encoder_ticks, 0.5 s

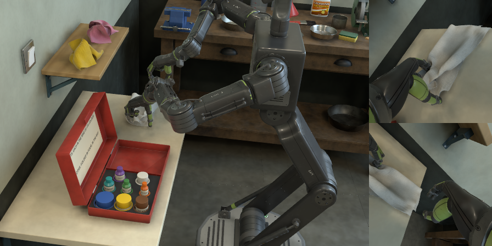R joints 100 51 -122 125 -150 73 -83, 482 -223 934, 17 -13 -98, 98 -10 18, 40, tips 14 20 124, 24 74 126, 7 74 126, -10 40 66, -21 39 60. L joints 69 23 -90 92 42 -57 52, 525 -7 856, 1 -1 -100, -88 48 -1, 88, tips 15 5 124, 24 -96 125, 7 -99 125, -10 -40 66, -21 -39 60. Torso joints 440. Base. Camera 212 1746 1965, 6 -84 -53, -99 -10 5
3187,2627,665,3474,346,2878,1106,40,14,20,124,24,74,126,7,74,126,-10,40,66,-21,39,60,2836,2310,1029,3095,2524,1405,2635,88,15,5,124,24,-96,125,7,-99,125,-10,-40,66,-21,-39,60,440,0,0,2048

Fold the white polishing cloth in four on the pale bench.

3187,2627,665,3474,346,2878,1106,40,15,20,125,24,74,126,7,73,125,-10,40,66,-21,39,60,2834,2317,1029,3107,2520,1401,2640,90,15,5,124,24,-98,125,7,-102,125,-10,-40,66,-21,-39,60,440,0,0,2048
